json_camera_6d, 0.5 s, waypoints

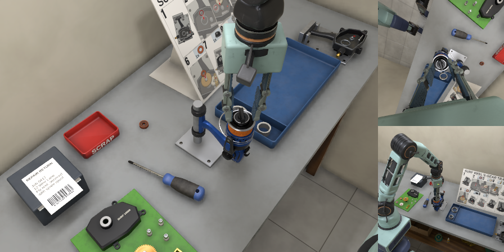R 105 -32 718, 1 62 78, -100 3 -1, 40. Base. Camera 746, -2 -62 -78
{"arm": {"position": [0.105, -0.032, 0.718], "rotation": [0.027, 0.782, -0.622, -1.000, 0.029, -0.008], "gripper": 0.040}, "base": [0.000, 0.000, 0.000]}

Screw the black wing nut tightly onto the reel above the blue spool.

{"arm": {"position": [0.105, -0.032, 0.719], "rotation": [0.034, 0.782, -0.622, -0.999, 0.034, -0.012], "gripper": 0.001}, "base": [0.000, 0.000, 0.000]}
